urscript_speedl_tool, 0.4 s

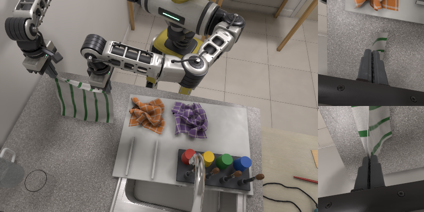R -372 632 454, 0 100 0, -20 0 -98, 2. L -169 653 409, 0 100 0, -20 0 -98, 2. Base. Camera 1011, 3 89 46, 100 -3 0

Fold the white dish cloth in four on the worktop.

speedl(in_tool([0.000, -0.006, -0.103, 0.00, 0.00, 0.00]), a=5) # right
rq_move(252) # right
speedl(in_tool([0.001, -0.013, -0.101, 0.00, 0.00, 0.00]), a=5) # left
rq_move(253) # left
set_base([0.000, 0.000, 0.000])
